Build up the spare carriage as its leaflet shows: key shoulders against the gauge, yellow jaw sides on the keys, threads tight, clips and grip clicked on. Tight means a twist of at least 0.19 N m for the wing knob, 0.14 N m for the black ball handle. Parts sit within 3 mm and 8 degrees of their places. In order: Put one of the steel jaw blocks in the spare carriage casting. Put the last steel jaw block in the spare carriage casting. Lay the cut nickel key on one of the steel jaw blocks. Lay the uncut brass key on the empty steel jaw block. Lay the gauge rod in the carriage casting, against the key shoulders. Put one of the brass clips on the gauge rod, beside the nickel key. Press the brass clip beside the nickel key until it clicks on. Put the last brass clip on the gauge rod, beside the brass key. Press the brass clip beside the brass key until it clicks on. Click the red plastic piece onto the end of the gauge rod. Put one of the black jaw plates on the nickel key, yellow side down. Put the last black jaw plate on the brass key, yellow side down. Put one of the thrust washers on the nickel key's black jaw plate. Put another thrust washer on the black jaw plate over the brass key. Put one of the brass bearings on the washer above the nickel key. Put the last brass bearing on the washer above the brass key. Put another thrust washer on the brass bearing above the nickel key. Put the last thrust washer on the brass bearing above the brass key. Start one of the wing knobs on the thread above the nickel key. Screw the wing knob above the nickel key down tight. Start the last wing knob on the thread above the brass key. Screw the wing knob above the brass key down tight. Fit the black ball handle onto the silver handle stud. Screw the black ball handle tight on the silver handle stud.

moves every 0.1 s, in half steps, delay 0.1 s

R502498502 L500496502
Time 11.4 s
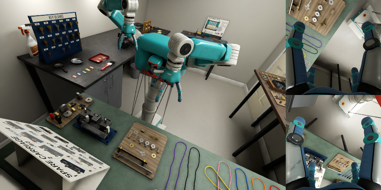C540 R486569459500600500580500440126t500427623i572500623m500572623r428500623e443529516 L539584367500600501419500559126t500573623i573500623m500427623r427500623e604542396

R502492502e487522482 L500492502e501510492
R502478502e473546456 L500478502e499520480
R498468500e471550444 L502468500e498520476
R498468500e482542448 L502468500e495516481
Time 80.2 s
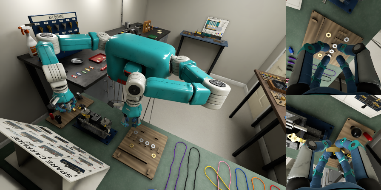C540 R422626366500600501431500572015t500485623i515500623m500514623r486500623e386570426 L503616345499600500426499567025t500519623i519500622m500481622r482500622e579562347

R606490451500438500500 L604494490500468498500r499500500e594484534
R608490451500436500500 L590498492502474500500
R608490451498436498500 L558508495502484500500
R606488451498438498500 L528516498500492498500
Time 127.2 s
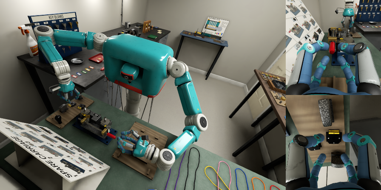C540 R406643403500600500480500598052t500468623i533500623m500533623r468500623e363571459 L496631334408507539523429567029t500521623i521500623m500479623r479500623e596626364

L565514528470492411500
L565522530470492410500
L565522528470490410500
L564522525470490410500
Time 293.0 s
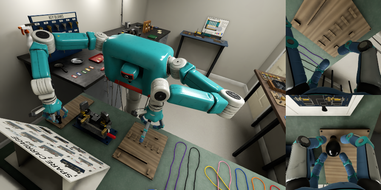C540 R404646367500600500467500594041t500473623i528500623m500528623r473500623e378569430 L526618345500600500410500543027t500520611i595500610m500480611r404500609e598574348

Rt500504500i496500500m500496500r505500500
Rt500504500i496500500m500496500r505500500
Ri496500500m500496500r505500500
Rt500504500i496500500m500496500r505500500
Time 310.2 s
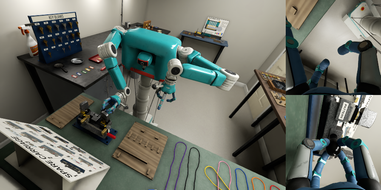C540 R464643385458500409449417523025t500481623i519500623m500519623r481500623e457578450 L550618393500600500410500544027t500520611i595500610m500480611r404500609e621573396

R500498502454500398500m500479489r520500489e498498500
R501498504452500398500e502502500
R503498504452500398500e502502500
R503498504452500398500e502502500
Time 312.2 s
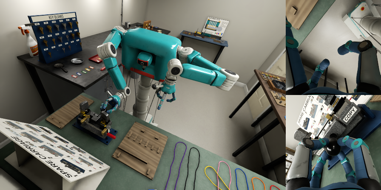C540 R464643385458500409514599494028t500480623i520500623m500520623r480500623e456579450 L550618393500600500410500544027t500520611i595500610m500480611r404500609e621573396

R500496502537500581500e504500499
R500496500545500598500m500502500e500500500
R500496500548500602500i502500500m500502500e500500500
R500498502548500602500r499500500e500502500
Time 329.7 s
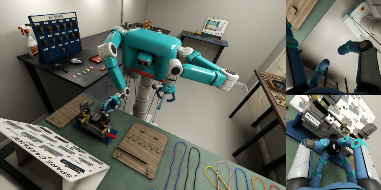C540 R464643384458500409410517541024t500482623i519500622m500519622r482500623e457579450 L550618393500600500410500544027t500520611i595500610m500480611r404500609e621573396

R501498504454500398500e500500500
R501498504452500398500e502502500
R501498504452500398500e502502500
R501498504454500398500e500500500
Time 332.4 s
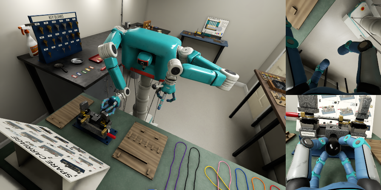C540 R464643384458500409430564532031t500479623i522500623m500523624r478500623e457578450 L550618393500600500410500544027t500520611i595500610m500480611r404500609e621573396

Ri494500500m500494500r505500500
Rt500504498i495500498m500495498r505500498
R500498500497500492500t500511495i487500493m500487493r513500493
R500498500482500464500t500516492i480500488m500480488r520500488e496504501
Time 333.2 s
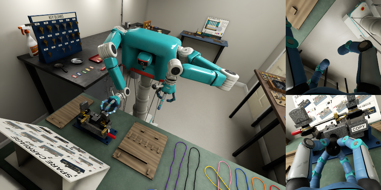C540 R464643384459500409469594514024t500481623i519500623m500518623r482500622e457578450 L550618393500600500410500544027t500520611i595500610m500480611r404500609e621573396

R501496504464500421500e496500501
R501496504476500449500
hold
hold
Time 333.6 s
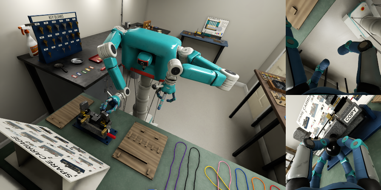C540 R464643384459500409513599494024t500481623i519500623m500518623r482500623e456579450 L550618393500600500410500544027t500520611i595500610m500480611r404500609e621573396

hold
Rt500508496i489500495m500490495r511500495
Rt500500499i499500500m500499500r501500500
Rt500498500i501500500m500501500r499500500
Rt500497500i503500500m500502500r498500500
Rt500497500i504500499m500503499r497500499
Rt500493500i509500500m500508500r493500500
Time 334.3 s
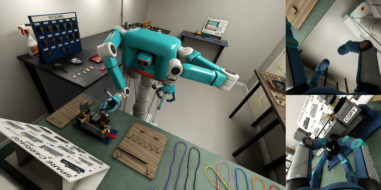C540 R464643384459500409514599494029t500479623i520500623m500520623r479500623e456579450 L550618393500600500410500544027t500520611i595500610m500480611r404500609e621573396

Rt500493500m500509500r492500500
hold
Rm500504500
Rt500499500
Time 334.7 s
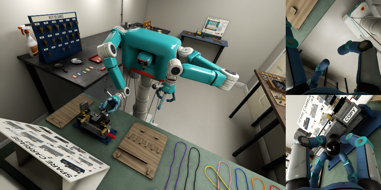C540 R464643384459500409514599494043t500471623i528500623m500528623r472500623e456579450 L550618393500600500410500544027t500520611i595500610m500480611r404500609e621573396

hold
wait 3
R505498509
R512498524e510498498
R512494539e510492498
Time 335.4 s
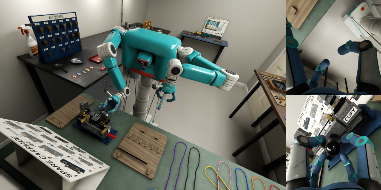C540 R464643384459500409514599494046t500471623i529500623m500530623r470500623e456579450 L550618393500600500410500544027t500520611i595500610m500480611r404500609e621573396

R508488549
R492480554
R476474554
R471472547
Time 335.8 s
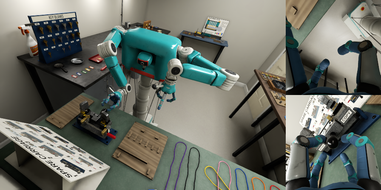C540 R465641395459500409514599494046t500471623i529500623m500530623r470500623e456575450 L550618393500600500410500544027t500520611i595500610m500480611r404500609e621573396

R477476534
R487486522
R495492509
R498496502
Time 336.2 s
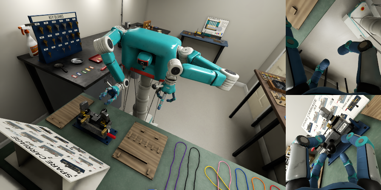C540 R460637402459500409514599494046t500471623i529500623m500530623r470500623e451571451 L550618393500600500410500544027t500520611i595500610m500480611r404500609e621573396

hold
hold
hold
hold
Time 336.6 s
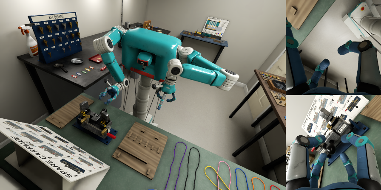C540 R460637402459500409514599494046t500471623i529500623m500530623r470500623e451571451 L550618393500600500410500544027t500520611i595500610m500480611r404500609e621573396

hold
hold
hold
hold
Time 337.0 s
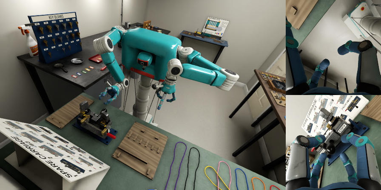C540 R460637402459500409514599494046t500471623i529500623m500530623r470500623e451571451 L550618393500600500410500544027t500520611i595500610m500480611r404500609e621573396

done
